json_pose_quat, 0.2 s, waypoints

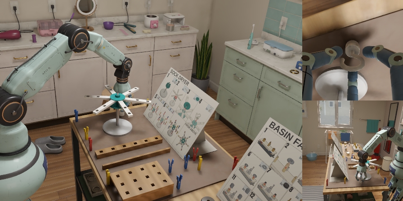R 555 244 62, 0 1 -100, 68 -73 0, 39, tips 0 -27 147, 23 14 147, -24 14 147. Base. Camera 5 -1126 910, 41 78 -48, 90 -44 6
{"arm": {"position": [0.555, 0.244, 0.062], "rotation": [0.004, -0.930, -0.367, -0.002], "gripper": 0.039, "thumb": [0.000, -0.027, 0.147], "index": [0.023, 0.014, 0.147], "middle": [-0.024, 0.014, 0.147]}, "base": [0.000, 0.000, 0.000]}

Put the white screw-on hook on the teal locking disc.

{"arm": {"position": [0.555, 0.244, 0.033], "rotation": [0.004, -0.930, -0.367, -0.004], "gripper": 0.033, "thumb": [0.000, -0.022, 0.147], "index": [0.019, 0.012, 0.147], "middle": [-0.020, 0.012, 0.147]}}
